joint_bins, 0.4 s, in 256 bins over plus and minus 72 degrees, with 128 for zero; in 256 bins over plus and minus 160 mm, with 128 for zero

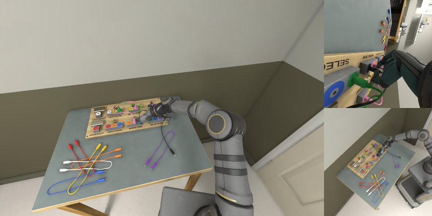R joints 1 54 38 81 39 42 -165, 497 370 56, 47 57 -67, -78 63 -1, 3, tips 13 28 90, 15 50 93, 6 38 53. Torso joints 540. Base. Camera 20 172 654, 69 10 -71, 15 -99 0

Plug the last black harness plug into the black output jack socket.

125 113 119 116 118 170 172 52 128 121 129 127 136 127 128 128 132 128 128 128 128
